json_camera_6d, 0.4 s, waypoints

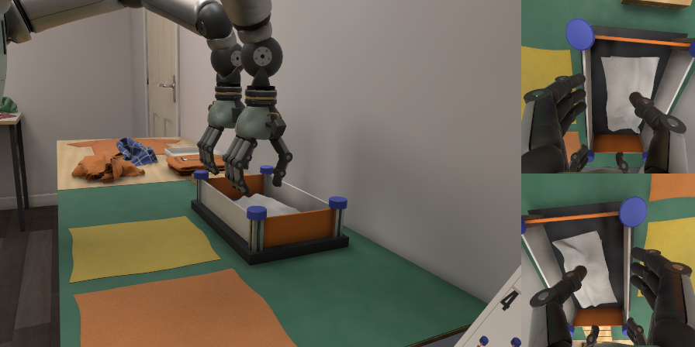R -3 14 796, -2 97 25, -90 9 -44, 62, tips 0 -40 145, 23 39 147, 0 39 147, -23 40 147. L -73 -22 937, -2 97 24, 90 -9 43, 62, tips 0 40 145, 23 -40 147, 0 -40 147, -23 -39 147. Base. Camera 330, 4 -97 -23
{"right": {"position": [-0.003, 0.014, 0.796], "rotation": [0.445, 0.232, -0.865, -0.895, 0.092, -0.436], "gripper": 0.062, "thumb": [0.000, -0.040, 0.145], "index": [0.023, 0.039, 0.147], "middle": [0.000, 0.039, 0.147], "ring": [-0.023, 0.040, 0.147]}, "left": {"position": [-0.073, -0.022, 0.937], "rotation": [-0.443, -0.223, 0.868, 0.896, -0.094, 0.434], "gripper": 0.062, "thumb": [0.000, 0.040, 0.145], "index": [0.023, -0.040, 0.147], "middle": [0.000, -0.040, 0.147], "ring": [-0.023, -0.039, 0.147]}, "base": [0.000, 0.000, 0.000]}

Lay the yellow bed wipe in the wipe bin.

{"right": {"position": [-0.136, 0.044, 0.721], "rotation": [0.424, 0.229, -0.876, -0.905, 0.057, -0.422], "gripper": 0.066, "thumb": [0.000, -0.042, 0.145], "index": [0.023, 0.041, 0.147], "middle": [0.000, 0.041, 0.147], "ring": [-0.023, 0.041, 0.147]}, "left": {"position": [-0.212, 0.004, 0.879], "rotation": [-0.431, -0.221, 0.875, 0.901, -0.059, 0.429], "gripper": 0.066, "thumb": [0.000, 0.042, 0.145], "index": [0.023, -0.041, 0.147], "middle": [0.000, -0.041, 0.147], "ring": [-0.023, -0.041, 0.147]}, "base": [0.000, 0.000, 0.000]}
